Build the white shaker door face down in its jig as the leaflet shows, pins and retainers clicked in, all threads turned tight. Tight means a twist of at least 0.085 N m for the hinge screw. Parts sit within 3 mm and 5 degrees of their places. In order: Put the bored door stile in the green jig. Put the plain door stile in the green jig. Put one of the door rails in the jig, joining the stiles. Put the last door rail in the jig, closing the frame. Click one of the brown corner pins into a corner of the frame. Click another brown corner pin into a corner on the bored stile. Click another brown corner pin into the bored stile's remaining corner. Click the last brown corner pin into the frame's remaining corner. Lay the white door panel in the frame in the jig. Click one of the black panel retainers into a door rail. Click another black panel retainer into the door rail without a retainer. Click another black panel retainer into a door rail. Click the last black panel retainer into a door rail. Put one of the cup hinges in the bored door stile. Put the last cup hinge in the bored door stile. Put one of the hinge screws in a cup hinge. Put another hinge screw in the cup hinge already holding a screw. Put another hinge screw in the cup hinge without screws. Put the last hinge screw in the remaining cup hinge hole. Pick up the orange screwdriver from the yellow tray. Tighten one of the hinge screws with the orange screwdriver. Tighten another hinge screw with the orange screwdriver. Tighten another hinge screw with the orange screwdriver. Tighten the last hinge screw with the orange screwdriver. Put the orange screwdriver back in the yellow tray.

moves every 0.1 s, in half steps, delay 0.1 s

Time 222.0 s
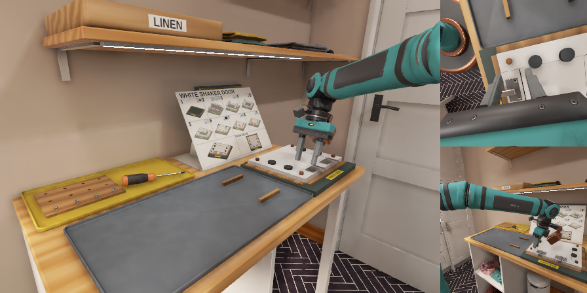C517 R561568436481596481430500571024

R353500472507500496500
R354500474506500494500
R354502474506500494500
R354502474506500494500
R354502474506500497500
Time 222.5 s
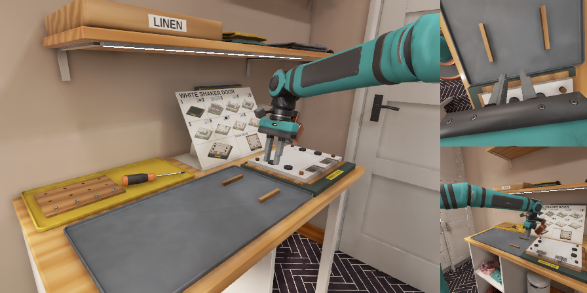C517 R533567432485598485429500571024

R351500474506500497500
R353502475506500497500
R353502475506500494500
R354502473506500494500
R354502473506500494500
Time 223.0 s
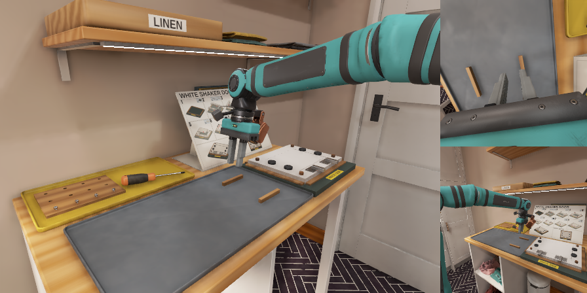C517 R505567427489599489429500571024

R353500475506502497500
R353502475506500497500
R354500473506500497500
R354502474506500494500
R354500474506500494500
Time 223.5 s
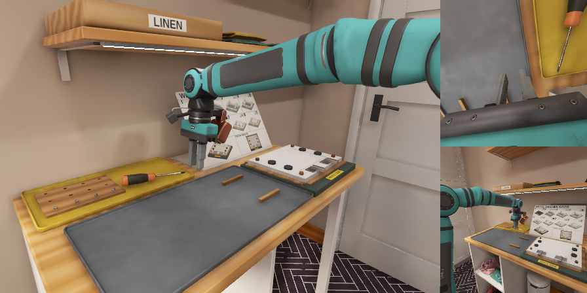C517 R476567422493599493429500571024

R354502473506500494500
R354502474506500497500
R357506474507500496500
R357512473507500496500
R361524475506500494500
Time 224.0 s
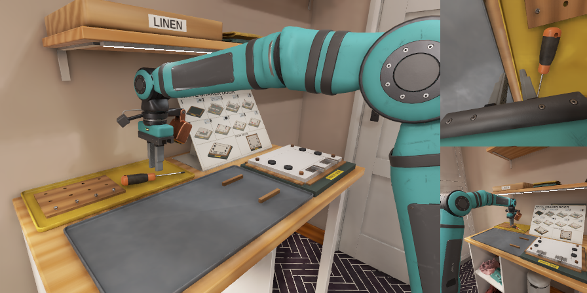C517 R448568418497600497430500571024

R368538476504500496500
R392546480503502497500
R419548485503500497500
R453534490
R477520494
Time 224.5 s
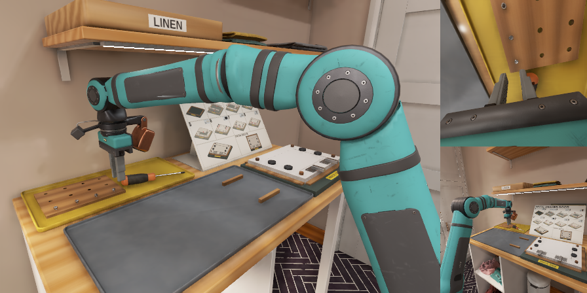C517 R425575414501600500430501571024

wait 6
R504498499
hold
hold
R504510499
R504522499
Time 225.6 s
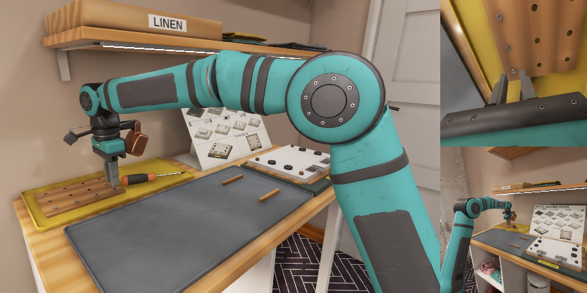C517 R424577414501600500430501571024

R504530499
R501532499501502501500
R501522499
hold
hold
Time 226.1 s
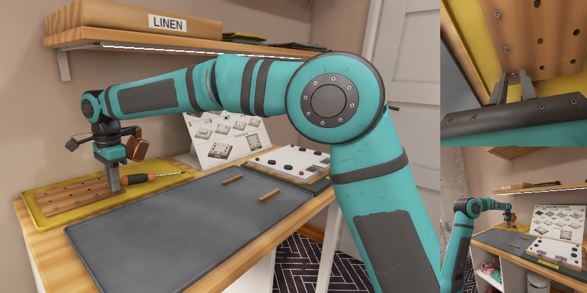C517 R424582414500600500430500571024

hold
R501500499500498500476
hold
hold
hold
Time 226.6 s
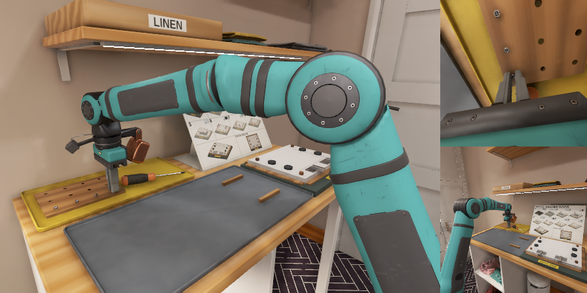C517 R424582414500600500430500571008

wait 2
R503490500
R506478500
R517460503
R535448507
R565436517
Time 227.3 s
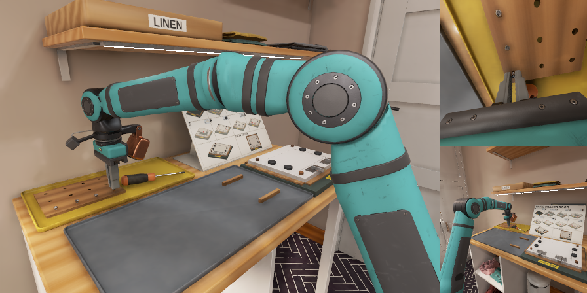C517 R425578414500600500429500571008

R593432528
R617440535
R632452538
R639470539
R643482541
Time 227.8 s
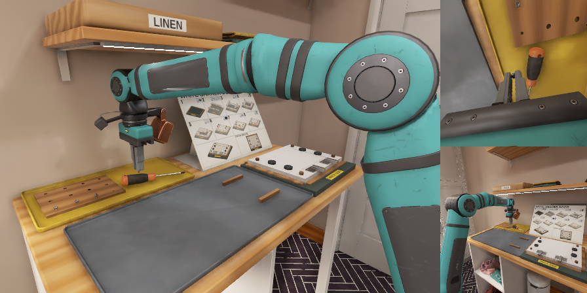C517 R446567421500600500430500571008

R643490541
R646496541
R646498541
R646500541
R646498541
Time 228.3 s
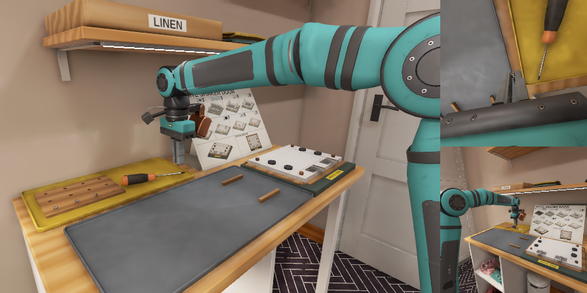C517 R474566429500600500429500571008

R644500542
R644498542
R644500542
R646500541
R646500541
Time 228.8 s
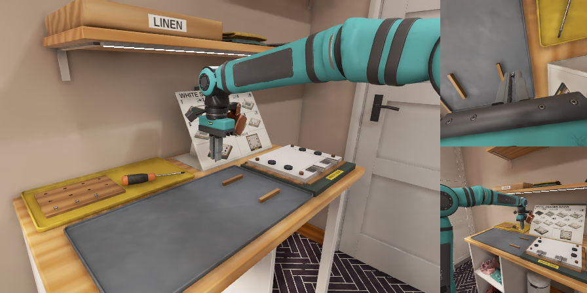C517 R502566437500600500429500571008

R646500541
R644500542
R644500542
R644500542
R644500542
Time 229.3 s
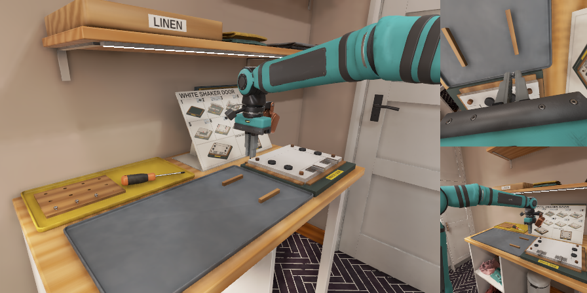C517 R530566446499600500429500571008

R646500541
R644500542
R644500542
R644500542
R644500542
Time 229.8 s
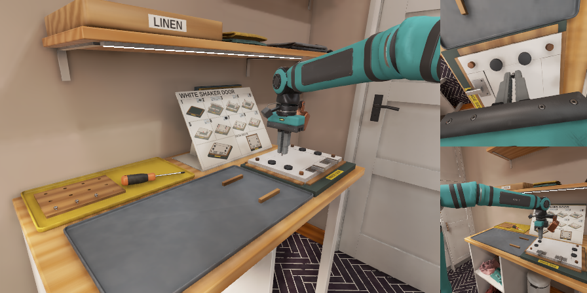C517 R557566454499600500429500571008

R644502542
R644504542
R642510542
R637516541
R616526534
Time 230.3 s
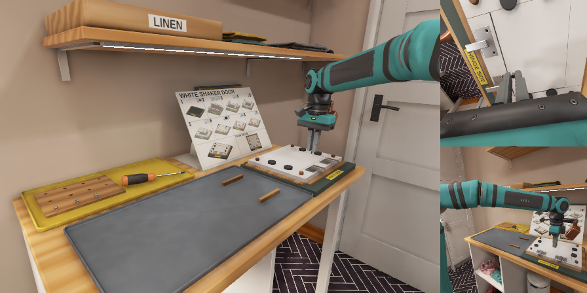C517 R585567462499600500429500571008

R589530527
R555526515
hold
R510506501
hold
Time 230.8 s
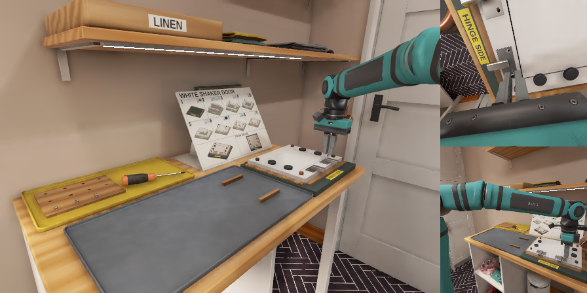C517 R597571466500600500430500571008

hold
hold
hold
R499500499
R496500499
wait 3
R500502497
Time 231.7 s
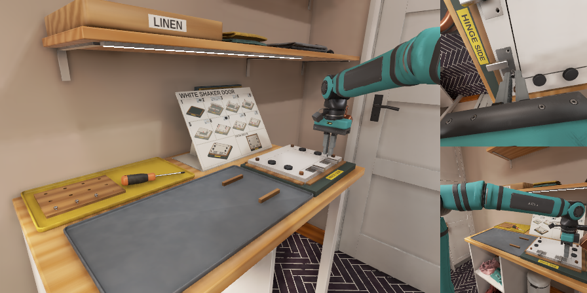C517 R596571466500600500430500571008

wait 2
R501506499
R501510499
R501514499
R500516497
R500514497
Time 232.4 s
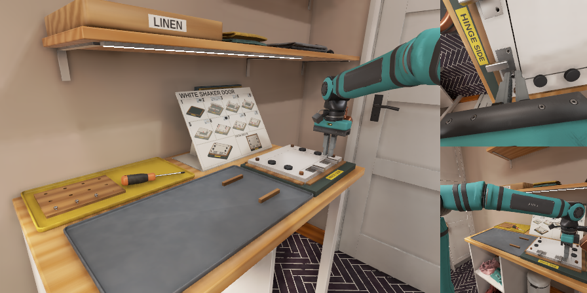C517 R596573466500600500430500571008

R500512497
hold
hold
R501504499
hold
hold
R500504500500502500513
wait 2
R501504499500500500500
hold
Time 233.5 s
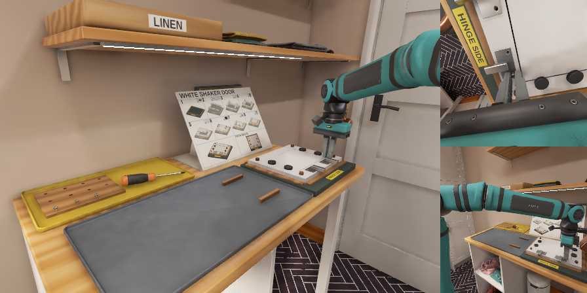C517 R596574466500600500430500571008

hold
hold
R499500499
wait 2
R500488497
R496478496
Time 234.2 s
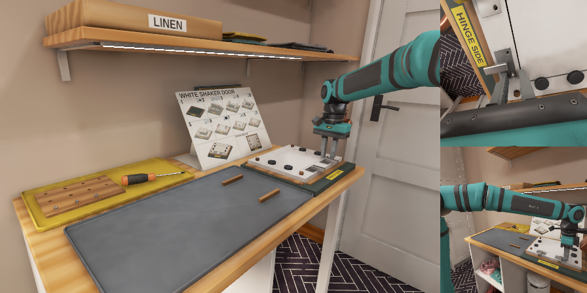C517 R596575466500600500430500571021

R477468489
R450466482
R415472470
R385480460500500500503
R364490453
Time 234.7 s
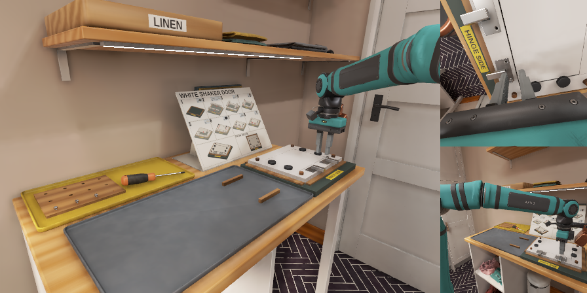C517 R586569462500600500430500571024

R355494450
R354498449
R352498448
R352500448
R351502449
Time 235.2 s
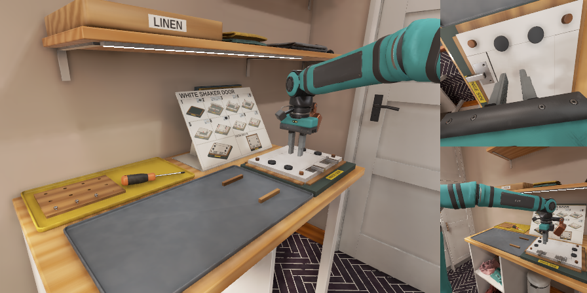C517 R558568453501600500430500571024

R351502449
R351502449
R351500449
R352500448
R352502448
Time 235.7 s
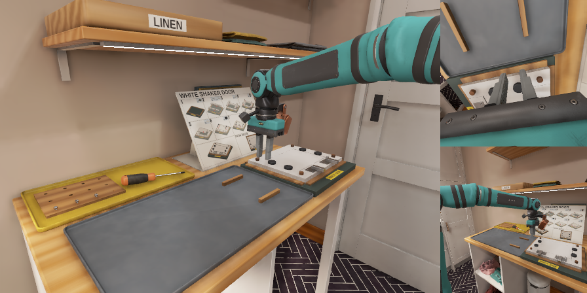C517 R529568443501600500430500571024

R351502449
R351502449
R351500449
R351502449
R351500449
